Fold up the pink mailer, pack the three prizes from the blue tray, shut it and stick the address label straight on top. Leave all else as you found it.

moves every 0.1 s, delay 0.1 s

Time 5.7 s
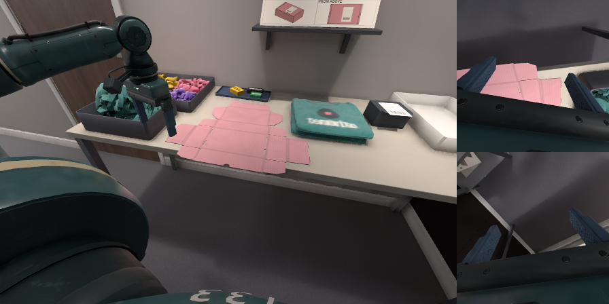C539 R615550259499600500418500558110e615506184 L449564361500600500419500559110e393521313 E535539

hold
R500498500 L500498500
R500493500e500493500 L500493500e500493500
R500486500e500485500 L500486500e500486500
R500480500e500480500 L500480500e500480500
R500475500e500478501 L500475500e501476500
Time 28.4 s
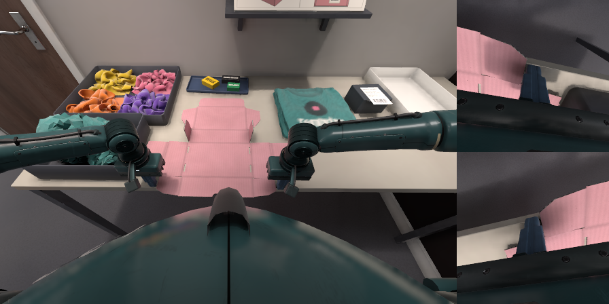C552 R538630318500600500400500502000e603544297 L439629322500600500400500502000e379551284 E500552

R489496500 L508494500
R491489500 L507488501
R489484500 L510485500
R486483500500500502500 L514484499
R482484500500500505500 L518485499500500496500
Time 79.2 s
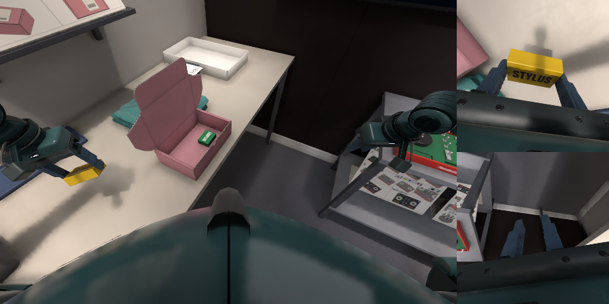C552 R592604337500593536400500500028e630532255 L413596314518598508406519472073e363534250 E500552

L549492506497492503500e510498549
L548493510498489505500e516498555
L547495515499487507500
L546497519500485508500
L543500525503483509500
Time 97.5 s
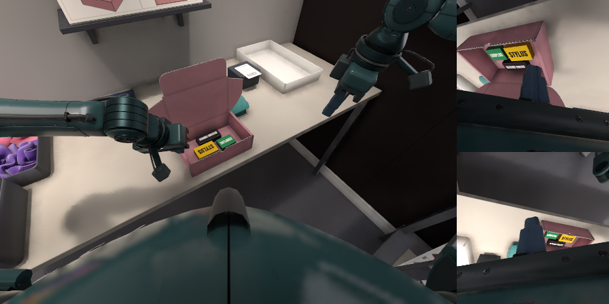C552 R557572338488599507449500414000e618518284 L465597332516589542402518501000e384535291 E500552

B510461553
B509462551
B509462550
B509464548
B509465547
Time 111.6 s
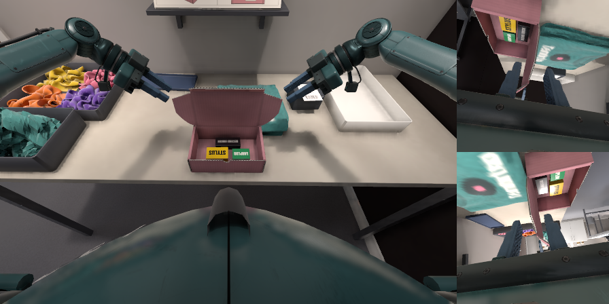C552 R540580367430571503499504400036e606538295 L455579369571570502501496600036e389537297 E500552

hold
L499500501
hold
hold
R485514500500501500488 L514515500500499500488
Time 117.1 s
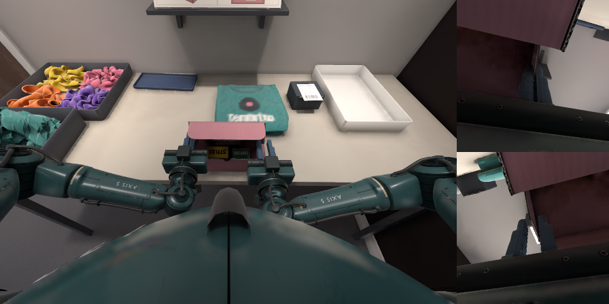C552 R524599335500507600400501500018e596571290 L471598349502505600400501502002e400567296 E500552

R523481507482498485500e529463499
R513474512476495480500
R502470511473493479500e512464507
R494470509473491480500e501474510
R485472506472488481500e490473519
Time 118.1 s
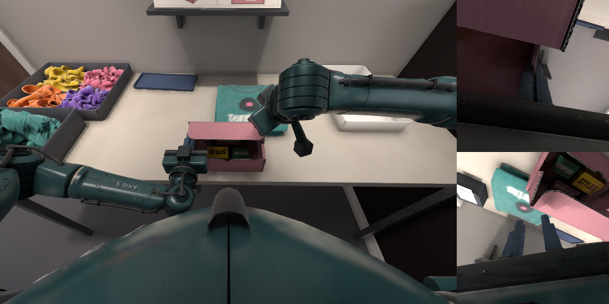C552 R518576341499583555427537442030e591537306 L471598349502505600400501502002e400567296 E500552

R466503505472479491500
R466504505473478493507
R466504506473477496500
R467505506474478498507
R470505506475479500500
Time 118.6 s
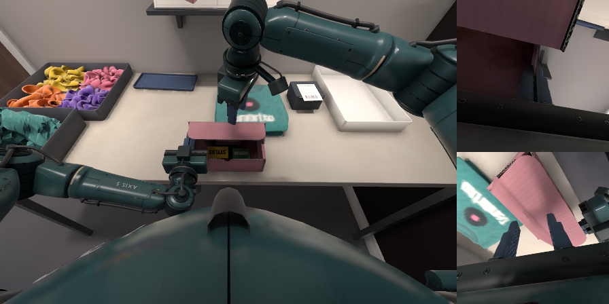C552 R499577344499600505463504407048e566534315 L471598349502505600400501502002e400567296 E500552

R471505507477480502507
R472505507481483503500
R472506506484487503500
R476511502489491503500
R485521496
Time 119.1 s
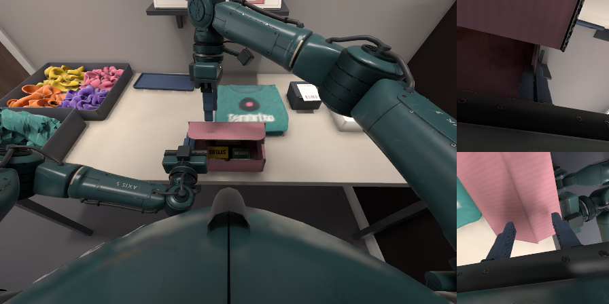C552 R483580346498594466494466406058e537535314 L471598349502505600400501502002e400567296 E500552

R493524495
R498518497
R500509499504500499497
R501505500510500499500
R500506500515500500493e523498505
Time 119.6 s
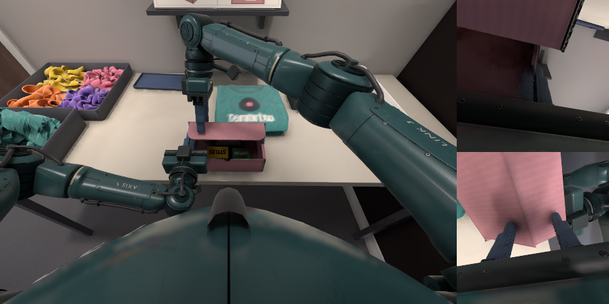C552 R480588344499594466496466406058e538540314 L471598349502504600400501502002e400567296 E500552

R500506501517500500500e523497504
R500504501514500500500
R500503500507501500500
hold
hold
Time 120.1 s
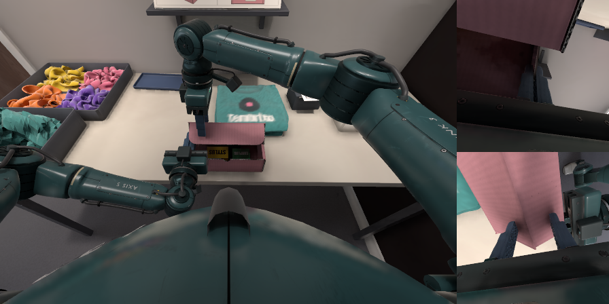C552 R480590344499600490496490401051e547539315 L471599349502504600400501502002e400568296 E500552

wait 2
L499501501499499501516
hold
L499501501
L500500501
L500499492
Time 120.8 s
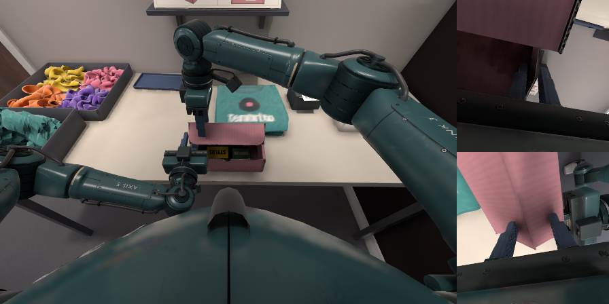C552 R480590344499599490496490401051e547539315 L470599349501505600400500501018e400568296 E500552

L500498473
L495499468497500501497e493503493
L485501482493501504500e483491493
L478502498487504509497e473476492
L477503505479508514500e466462491
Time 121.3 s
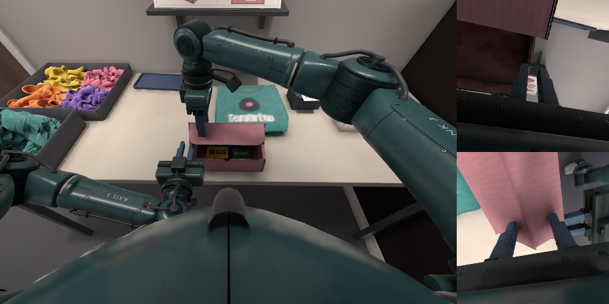C552 R480590344499599490496490401051e547539315 L466599339502513599400496503012e393564292 E500552

L478503509473511517497e466453489
L481504512472513517500e471451489
L484504515472515515500e480452491
L487504517473516514500e489455496
L489503518474517512500
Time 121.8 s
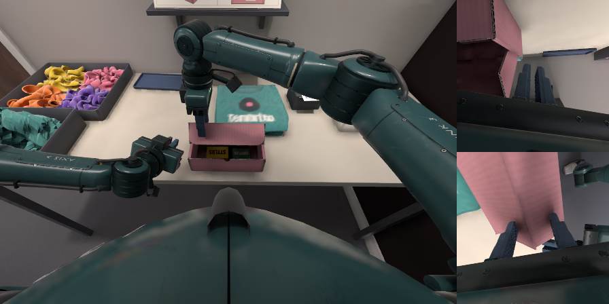C552 R480590344499599490496490401051e547539315 L456601346513559580410474534009e379539288 E500552

L491504516476518510500
L491503516477518509491
L491503517478518508500e512477512
L491503516479518506500e513489513
L495504518483520500500
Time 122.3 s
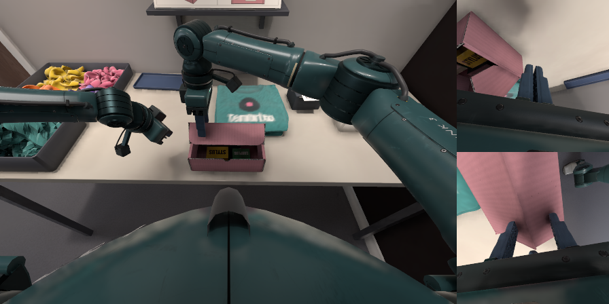C552 R480590344499599490496490401051e547539315 L450603355519588543432481571000e383525292 E500552

L503507526490523491500
Re500500500 L508510532496524484500e508536510
L509511533500522481500e510548508
L509511531502520481500e519547513
L510511528502518482500
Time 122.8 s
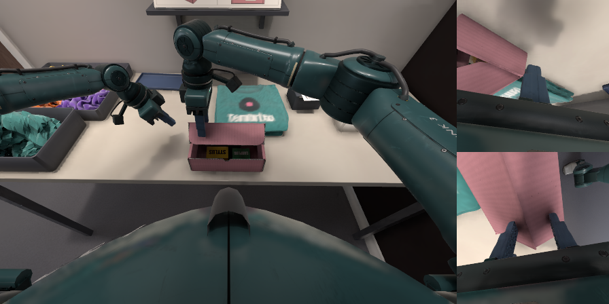C552 R480590344499599490496490401051e547539315 L453607371551584518465501594000e391543298 E500552

L516512520503517482500
L520513512504515483500
L521513509504514484500
L521512506504511487500
L521511502503507490500
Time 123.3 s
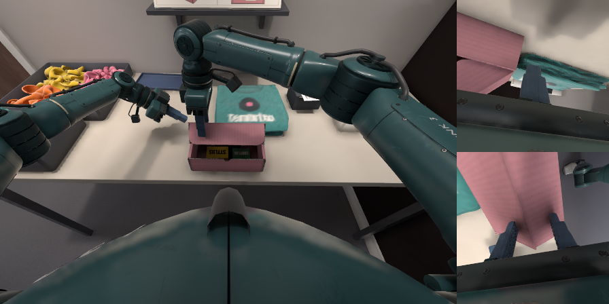C552 R480590344499599490496490401051e547539315 L463613379578563502495504600000e412558307 E500552

L520510500503505493500
L520510500502505494500
L525512498501504495500
L533515494
L527514492
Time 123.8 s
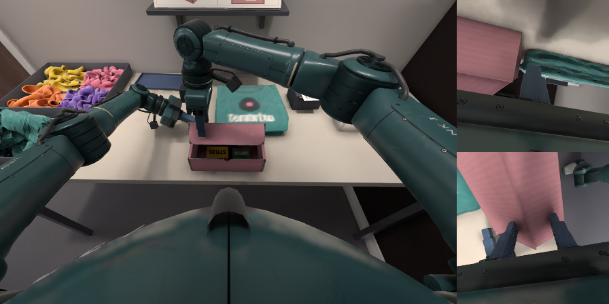C552 R480590344499599490496490401051e547539315 L476619378585553496504500600000e429563310 E500552

L512507493
L501501496
L498500498
hold
hold
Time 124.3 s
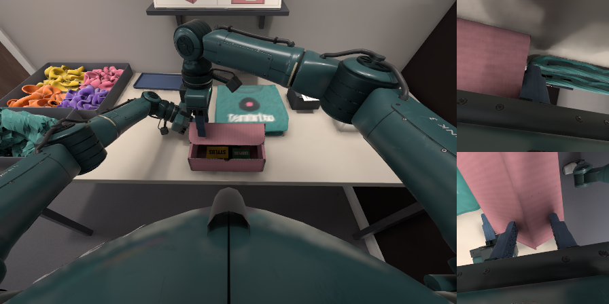C552 R480590344499599490496490401051e547539315 L481621375585553497504500600000e424565308 E500552

R500502500502499500496
R501506498510498499500
R502509496517498499496
R502510497519498500500 L500500500
R501509498517499500497
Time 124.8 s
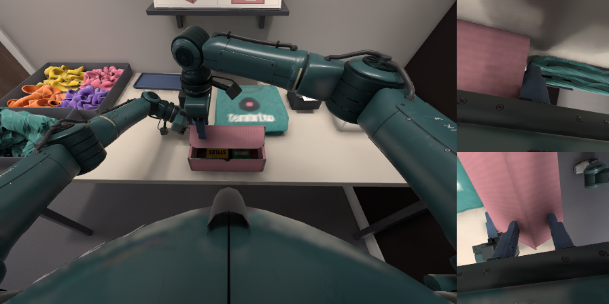C552 R481592343500600507498507400045e553539315 L481621375585553496504500600000e424565308 E500552

R501509499516500500500
R501508499515500500497
R501508499514500499500
R501508500513501499497
R501508500513500500500
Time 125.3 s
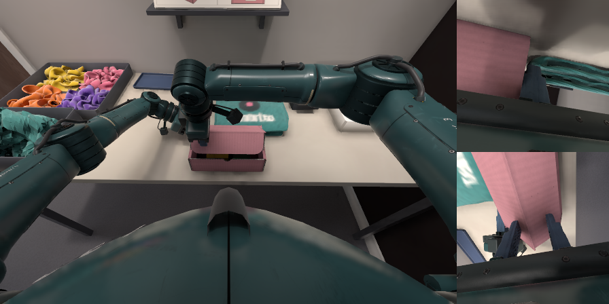C552 R480596342500594535499535406040e555540315 L481621375585553497504500600000e424565308 E500552

R501509500513500500500
R501512499516501499500
R501516497518501499500
R501520496518500499500e491508499
R501520496515500499503
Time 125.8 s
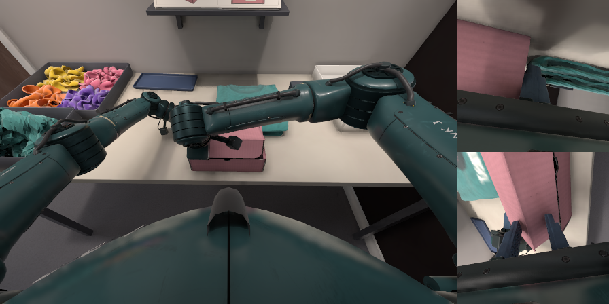C552 R480601340501582557498557418039e554542315 L481621375585553496504500600000e424565308 E500552

R501517496502500499500
R501516495487500500504
R501518492479500500500
R501509495479501500504
R500508494480500500500
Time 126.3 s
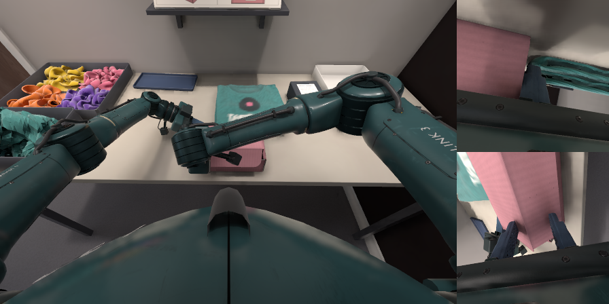C552 R480608336501585552499552415054e554545314 L481621375585553496504500600000e423565307 E500552

R500509495482500501500
R500511496486500501500
R500512497490500500500
R500512499
R500510500498500500500
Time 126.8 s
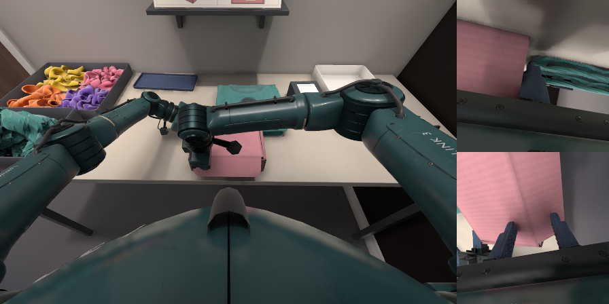C552 R481613334500596528498528404054e555549314 L481621375585553497504500600000e423565308 E500552

R500508500
R500508500
hold
hold
hold
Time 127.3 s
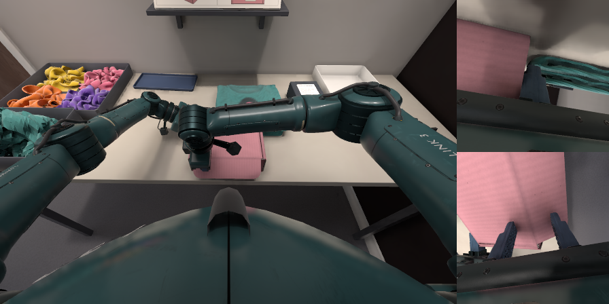C551 R480613334500596529498529404055e555549314 L481621375585553497504500600000e423565308 E500552

R500499500
R500489501
R500477502e500484503
R500472501
R500481500
hold
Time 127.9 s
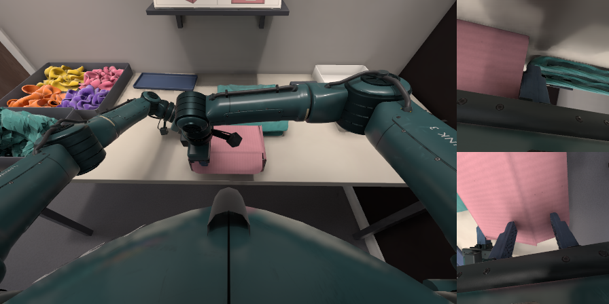C552 R481604335500596528498528404054e555543315 L481621375585553497504500600000e423565308 E500552

hold
hold
R500494503492500500503
R500488506484500500505
R500486508481500500500
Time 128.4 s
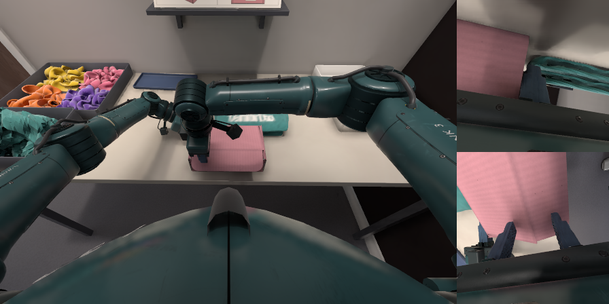C552 R481601336500599516498516401059e555543315 L481621375585553497504500600000e423565308 E500552

R500486507481500500500
R500484509482500500500
R500483510485500500500
R500489506491500500500
R500496502
